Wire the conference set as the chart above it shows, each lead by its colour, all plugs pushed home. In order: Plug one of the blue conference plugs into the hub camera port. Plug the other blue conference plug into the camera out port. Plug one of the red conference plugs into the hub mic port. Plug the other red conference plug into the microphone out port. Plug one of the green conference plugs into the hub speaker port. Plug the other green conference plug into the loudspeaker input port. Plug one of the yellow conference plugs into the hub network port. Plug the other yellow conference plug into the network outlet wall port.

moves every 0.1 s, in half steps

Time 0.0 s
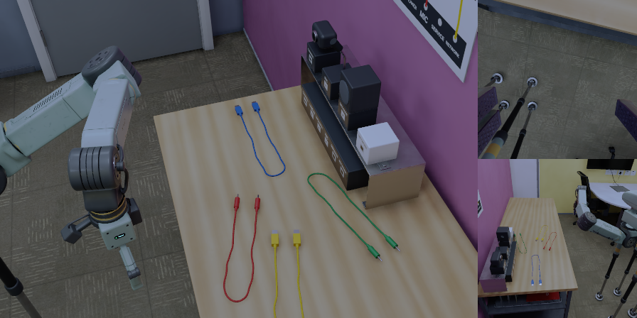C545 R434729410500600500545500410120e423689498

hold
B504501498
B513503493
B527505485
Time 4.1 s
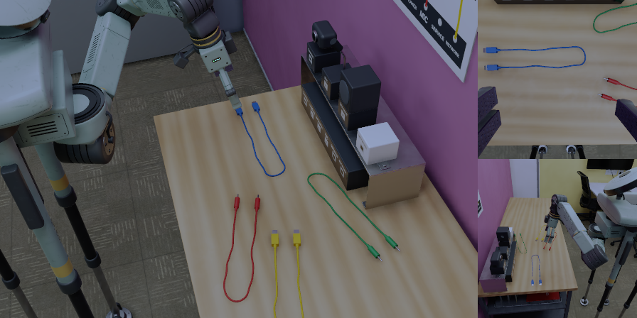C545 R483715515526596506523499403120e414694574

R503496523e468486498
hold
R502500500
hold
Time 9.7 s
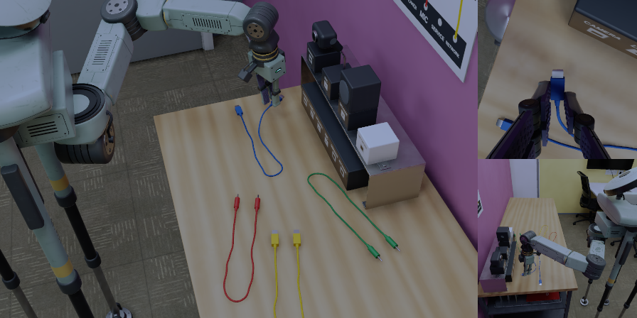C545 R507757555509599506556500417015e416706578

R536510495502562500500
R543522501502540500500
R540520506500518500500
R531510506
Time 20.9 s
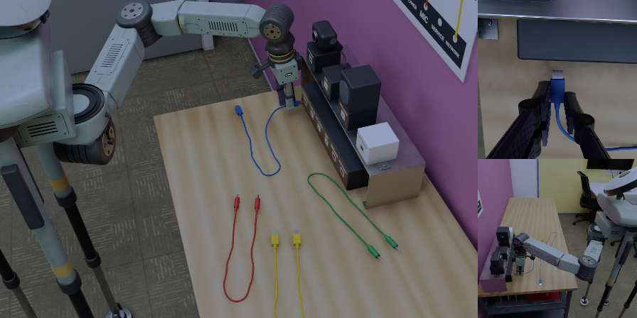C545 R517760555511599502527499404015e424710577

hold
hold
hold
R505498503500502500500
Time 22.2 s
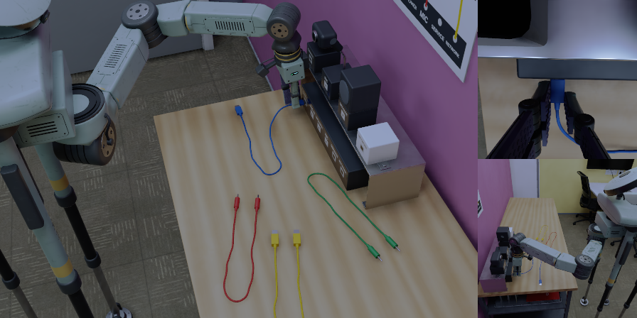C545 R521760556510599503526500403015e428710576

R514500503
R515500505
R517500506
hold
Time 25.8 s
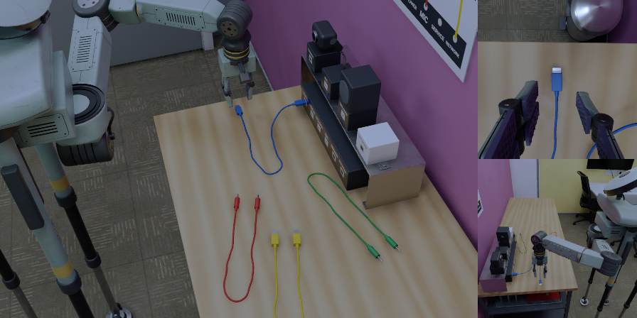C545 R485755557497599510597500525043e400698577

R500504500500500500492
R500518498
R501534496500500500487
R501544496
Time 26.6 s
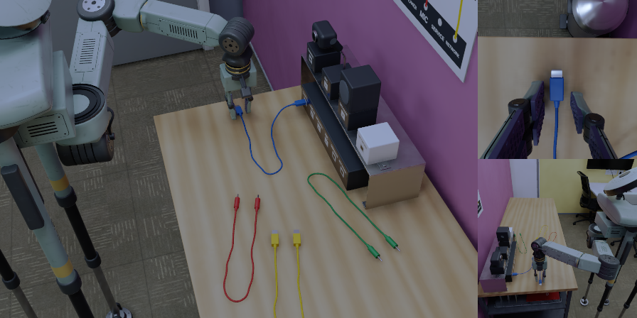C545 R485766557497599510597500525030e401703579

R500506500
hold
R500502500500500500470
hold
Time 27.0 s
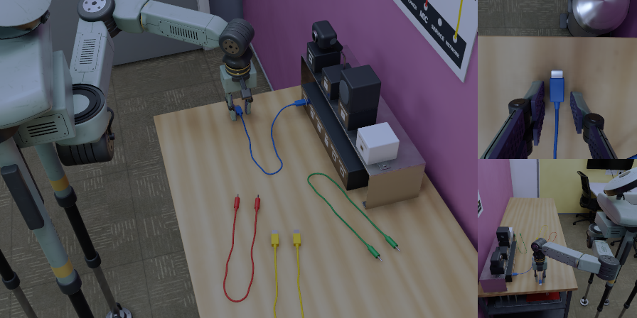C545 R485767557497599510597500525028e401703579

hold
hold
R500502500
hold
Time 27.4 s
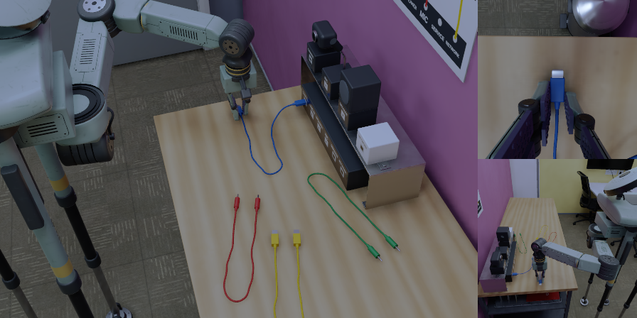C545 R485767557497599510597500525015e401703579

hold
hold
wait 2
R502480500
R504458501500506500500
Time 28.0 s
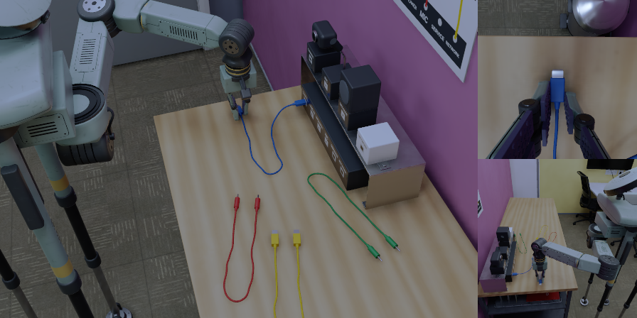C545 R485766557497599510597500525015e401703579

R515434505500528500500
R527424508500552500500
R541422510500574500500
R549426512500588500500
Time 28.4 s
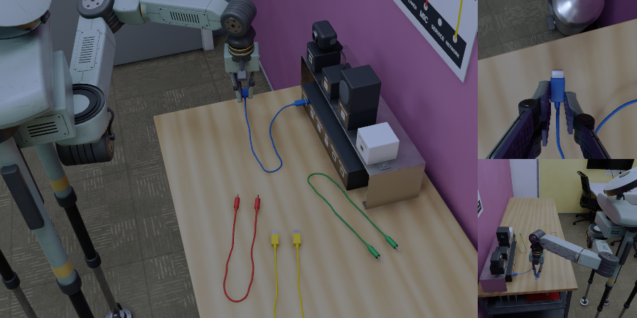C545 R490751558501599510600500492015e403699578

R551430512500594500500
R553430513500596500500
R553428513502596500500
R554432513502596498500
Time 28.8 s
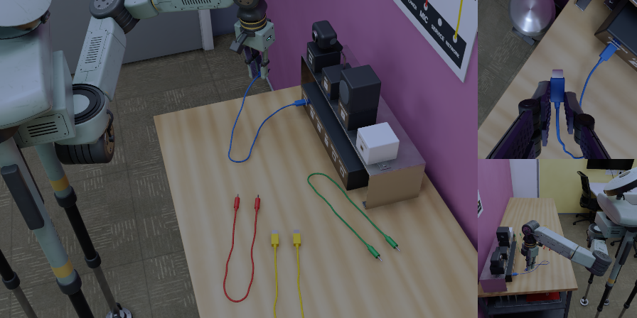C545 R501736561507600507572500431015e412699577

R558446514500588498500
R566466518500578500500
R566502518502550500500
R560532516502520498500
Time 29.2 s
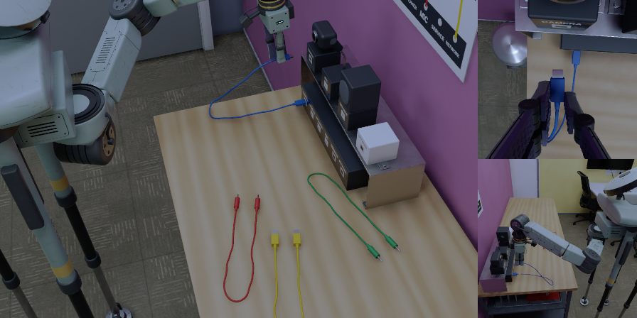C545 R512728563510600502530499405015e424700575

R547532512
R535516509
R520504504
R508502502
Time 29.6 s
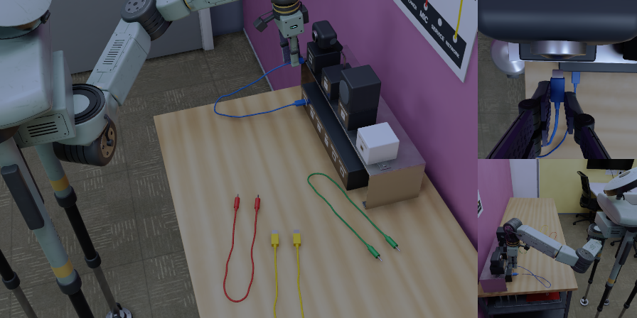C545 R521733565510599502526500403015e430702574

hold
R498502502500500500500
R500500500
R505500503500502500500
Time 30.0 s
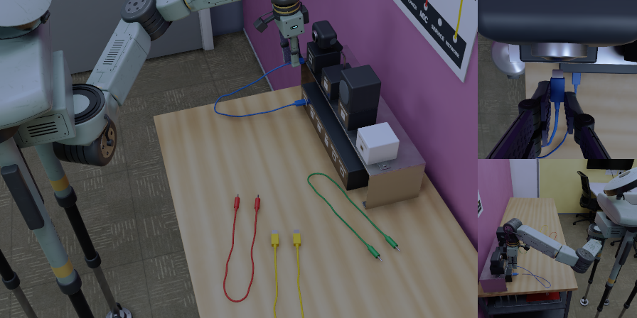C545 R521733566511599503526500404015e430702574

R511500504
R511502504
R512500502
R512500502
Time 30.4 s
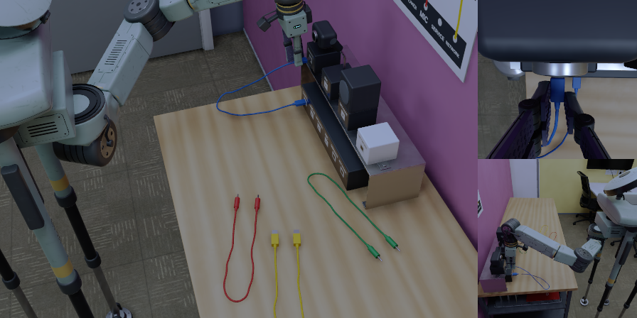C545 R523733566510599503525500403015e432702573

R512500502
hold
hold
hold
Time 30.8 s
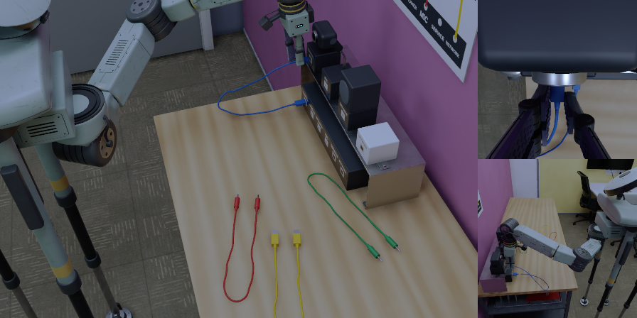C545 R524733567510600502525500403015e433702572

R509500504
R513500505
R517500506
R517500506
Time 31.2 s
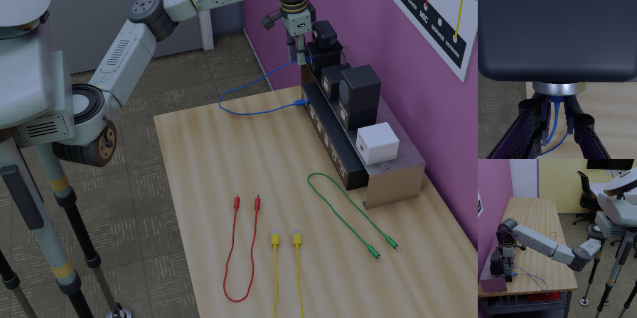C545 R526733567509600502525500403015e435702572

hold
R510500502
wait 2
R504500501
R498500500
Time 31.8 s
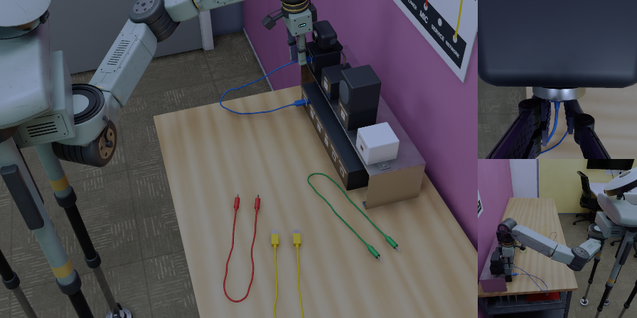C545 R526733567509600502526500403015e435702572

hold
R498500500
hold
hold
R498500500500502500516
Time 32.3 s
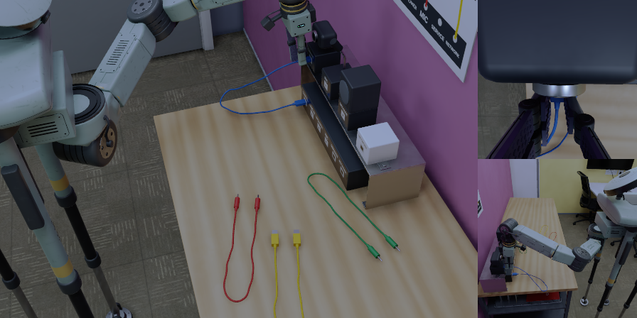C545 R526733567511599503526500403015e434702572

hold
hold
hold
hold
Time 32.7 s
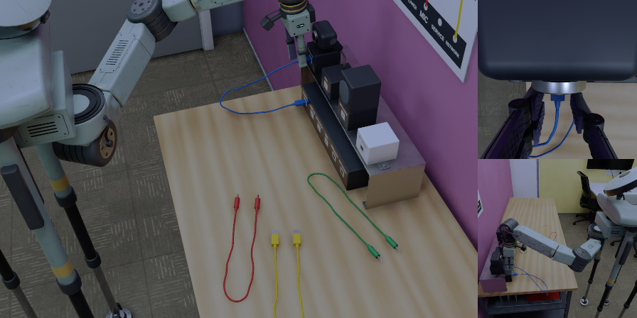C545 R525733567511599503525500403031e434702572

hold
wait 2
R496480499
R489462492500496500500
R479460463500486500500
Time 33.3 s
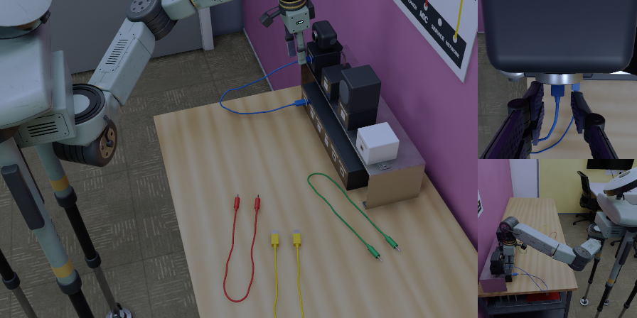C545 R524729566511599503526500403031e433700572

R469478430500476502503
R464504405500464502500
R465526393500458500503
R465540383500454500500
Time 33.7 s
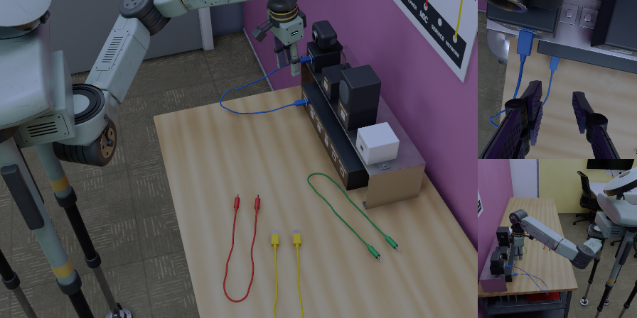C545 R517729549510599506547500412035e430697572

R465540381498454502500
R464540378498454502500
R465540381498456500504
R465540381498456500500
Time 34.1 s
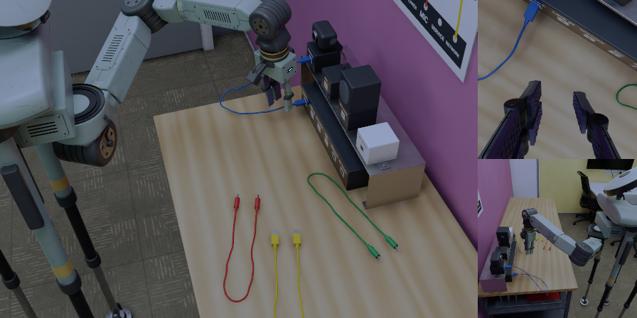C545 R510737525508599509572500431039e432694570

R465542381498454502500
R465540381498454502500e557498473
R465540381498454502503e564502468
R465540383498456500500e569504461
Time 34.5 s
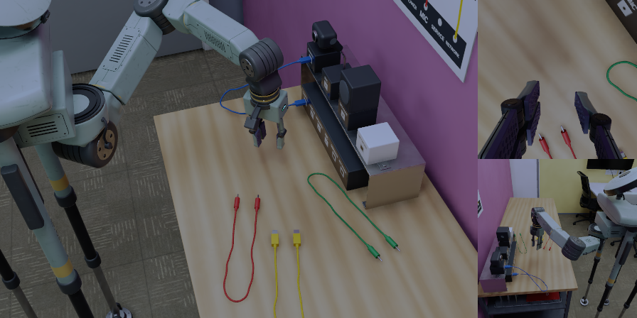C545 R503746500504599510591500458042e443692564

R464540385498456500500e574514458
R467536391498458500500e571510453
R474530409498466502500e562510456
R481522431498474502500e548508463
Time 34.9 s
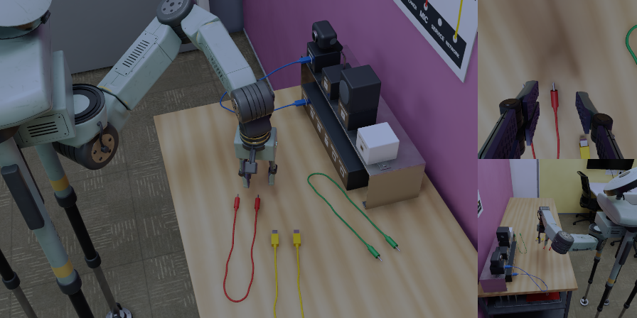C545 R496753478502599511599500486042e457693554

R487516454498482500500e530506475
R494508478
R497502493
hold
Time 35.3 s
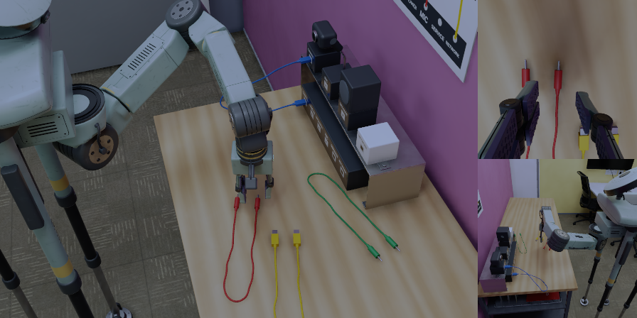C545 R494755472501599511600500494042e461694550

R500500500
R500502500500500500490
R500516500500504500500
R500534502500508500483
R502544502500508502500
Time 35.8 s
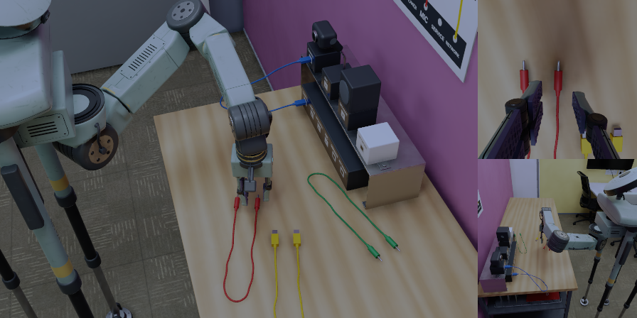C545 R494758472501599510600500491030e461695551

R502544502500506500500
R500538502
R500530502
R500518500
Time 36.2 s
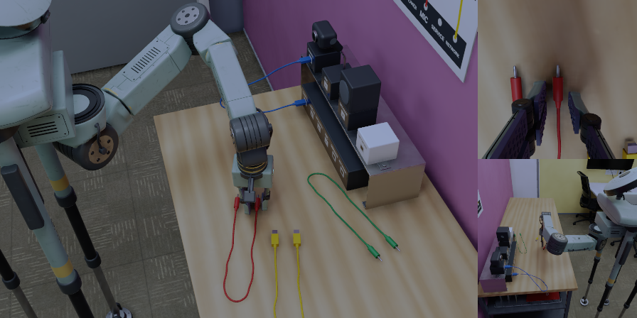C545 R494766473501599511599500488025e463699551

hold
R500502500500500500475
hold
hold
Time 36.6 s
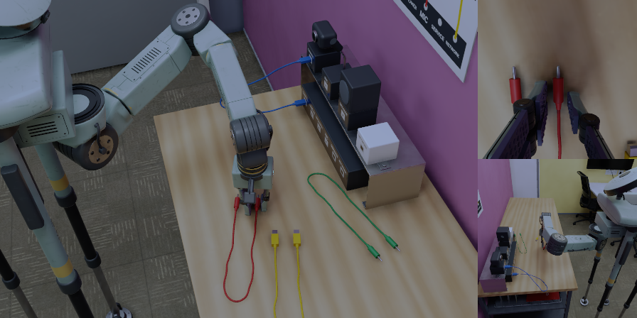C545 R494767473501599510599500488020e463699551

hold
R500502500
hold
hold
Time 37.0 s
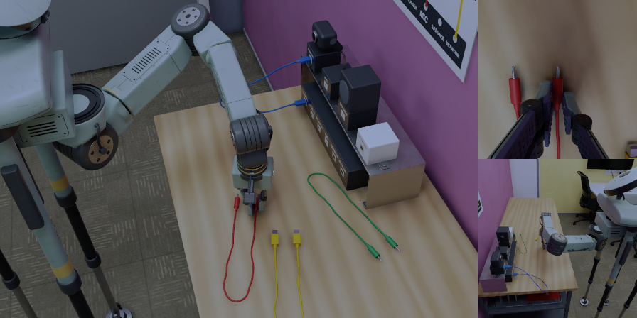C545 R494767473501599510599500488011e463699551

hold
R500484500
R501464506500504500500
R504454531500520500500
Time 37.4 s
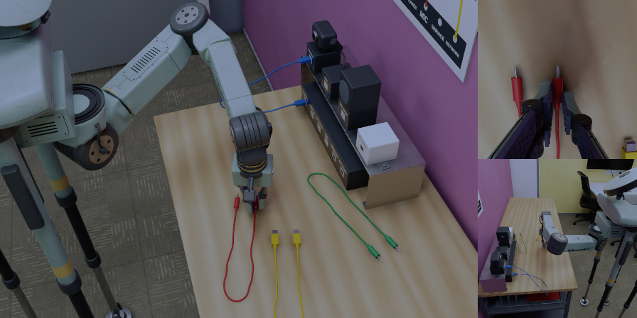C545 R494764473502599510599500487011e462698552

R506456558500538502500
R510470590500558502500
R517484606500570500500
R529490610500582500500
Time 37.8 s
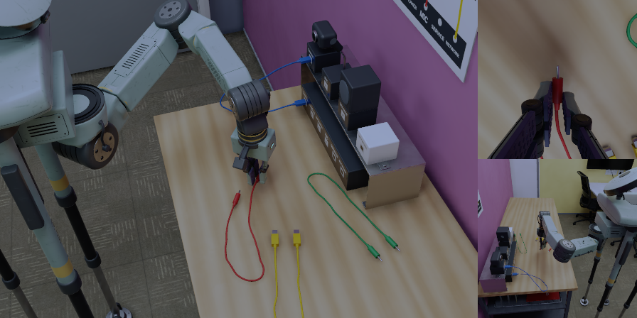C545 R496757489505600508588500452011e450702563

R540490602502586500500
R556490587502588498500
R567494571502584498500
R577506554502566498500
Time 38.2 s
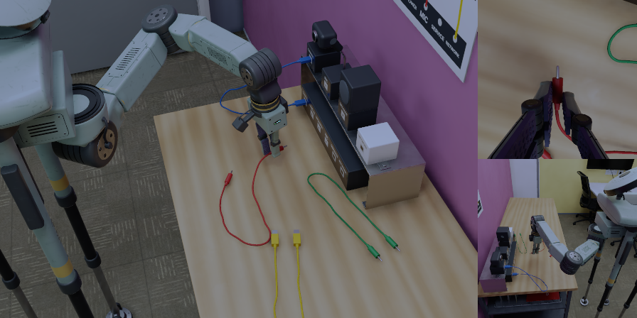C545 R507755508509600504545499411011e442711571

R578516540502544498500
R572524527502524498500
R562526517
R549520510500502498500
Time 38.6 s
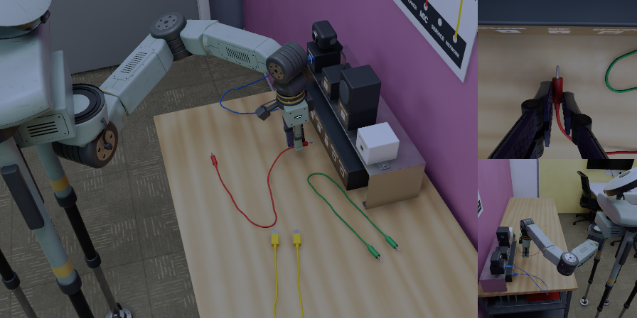C545 R521759514509600503525500403011e447715569

R535510507
R518502502
hold
hold
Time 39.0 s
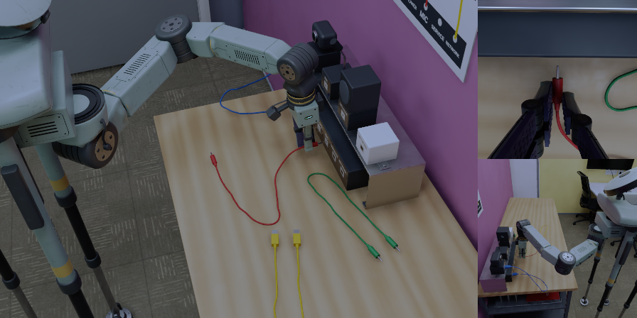C545 R526760515510599503525500403011e449716567

hold
R506500501500498500500
R512500502500496500500
R516500503500496500500
